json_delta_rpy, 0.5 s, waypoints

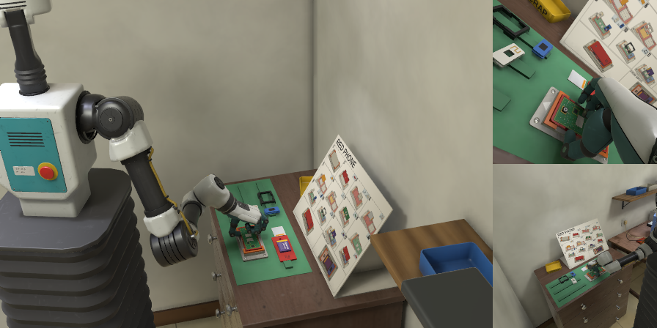R 273 -433 17, 0 -1 -100, 33 -95 1, 31, tips 16 15 108, 16 79 108, 6 43 74, -10 40 66, -22 39 59. Base. Camera -1275 -688 1196, 85 14 -51, 13 -99 -5

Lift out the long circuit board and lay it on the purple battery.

{"arm": {"position": {"x": 0.0, "y": 0.1, "z": 0.0}, "grip": 0.24, "thumb": {"thumb_x": -0.3, "thumb_y": 3.4, "thumb_z": -0.7}, "index": {"index_x": 1.2, "index_y": -10.2, "index_z": -1.1}, "middle": {"middle_x": 0.0, "middle_y": -0.1, "middle_z": -0.7}, "ring": {"ring_x": 0.0, "ring_y": 0.0, "ring_z": 0.1}, "little": {"little_x": 0.3, "little_y": 0.2, "little_z": -0.1}}, "base": {"forward": 0.0, "left": -0.1, "turn_left": 0.0}}
